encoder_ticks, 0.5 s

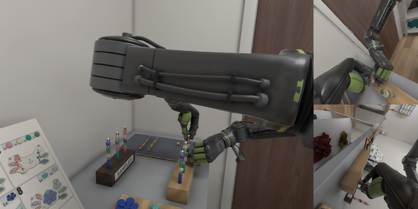R joints 69 -4 -96 40 -18 49 3, 535 216 69, 46 81 -37, -87 50 1, 1, tips 16 34 124, 16 55 126, 7 45 62, -10 43 56, -22 41 51. L joints 98 53 -105 88 114 -49 -34, 540 219 153, 0 1 -100, -50 86 1, 3, tips 16 -38 124, 24 -57 126, 6 -54 125, -10 -43 56, -22 -42 51. Torso joints 474. Base. Camera -65 479 404, 95 -22 -21, -22 -97 3
2830,2006,958,2508,1846,2611,2085,1,16,34,124,16,55,126,7,45,62,-10,43,56,-22,41,51,3158,2648,855,3049,3349,1488,1661,3,16,-38,124,24,-57,126,6,-54,125,-10,-43,56,-22,-42,51,474,0,0,2048

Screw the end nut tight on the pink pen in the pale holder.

2831,2008,957,2513,1846,2610,2087,0,17,49,119,19,38,119,7,45,62,-10,43,56,-21,41,51,3069,2434,978,2650,3513,1011,939,0,14,-47,121,23,-50,124,6,-52,124,-11,-42,56,-21,-41,52,473,0,0,2048
